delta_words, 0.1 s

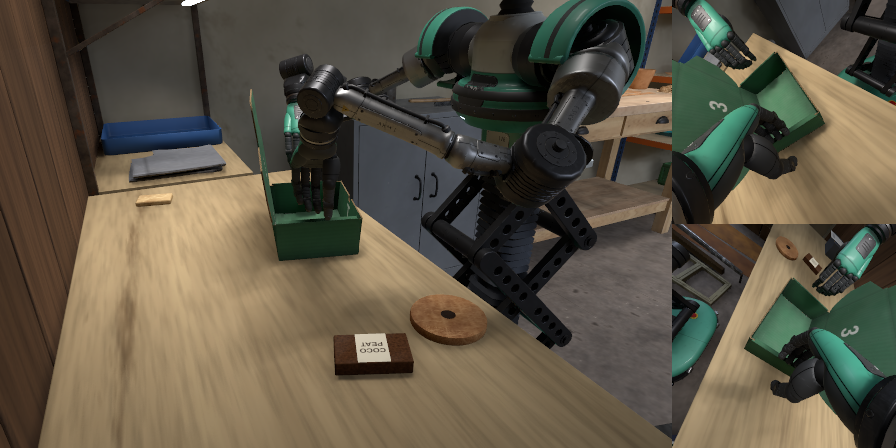R -66 287 1017, -2 99 15, 16 15 -98, 36, tips 15 21 125, 21 73 126, 4 72 125, -12 73 122, -27 75 109. L -20 288 726, 3 99 -16, 17 -16 -97, 36, tips 15 -21 124, 21 -72 126, 4 -72 125, -13 -73 122, -28 -75 109. Base. Camera 1241, 0 40 92, 100 1 0

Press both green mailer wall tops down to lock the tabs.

R left 1 up 1 away 2 tipaway 1 close 1t500500500i500501500m500501500r500500500l500500500 L near 3 tipnear 1 open 1t500500500i500500500m500499500r500500500l500500500 B500500500
